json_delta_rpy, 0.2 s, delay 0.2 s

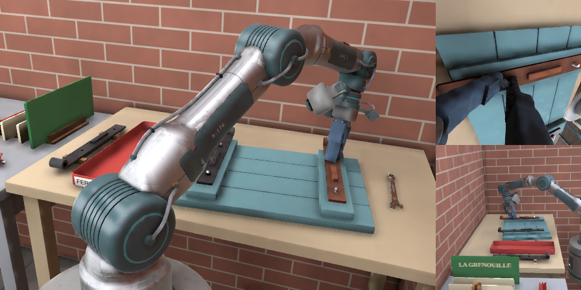R 575 -317 57, -33 11 -94, -89 28 34, 12. Base. Camera -460 -280 518, 88 23 -41, 27 -96 4

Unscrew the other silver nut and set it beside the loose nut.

{"arm": {"position": {"x": 0.9, "y": -1.6, "z": 0.0}, "rotation": {"roll": -0.2, "pitch": 0.1, "yaw": 21.4}, "grip": 0.12}}
